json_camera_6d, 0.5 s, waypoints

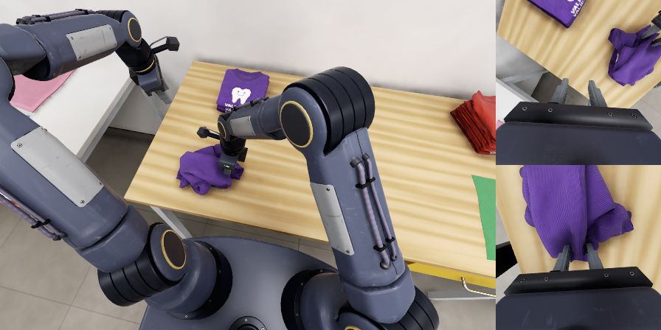R -61 5 784, -14 47 87, 21 -85 48, 31. L -240 -210 703, 11 30 95, 30 90 -32, 38. Base. Head 12 60. Camera 1546, 0 -50 -87
{"right": {"position": [-0.061, 0.005, 0.784], "rotation": [-0.968, -0.249, -0.020, 0.208, -0.850, 0.485], "gripper": 0.031}, "left": {"position": [-0.240, -0.210, 0.703], "rotation": [0.949, -0.316, -0.012, 0.296, 0.900, -0.320], "gripper": 0.038}, "base": [0.000, 0.000, 0.000], "head": [0.209, 1.046]}

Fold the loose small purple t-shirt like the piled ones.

{"right": {"position": [-0.062, 0.005, 0.785], "rotation": [-0.968, -0.249, -0.019, 0.209, -0.849, 0.486], "gripper": 0.021}, "left": {"position": [-0.240, -0.210, 0.703], "rotation": [0.949, -0.316, -0.012, 0.296, 0.900, -0.320], "gripper": 0.038}, "base": [0.000, 0.000, 0.000], "head": [0.208, 1.046]}
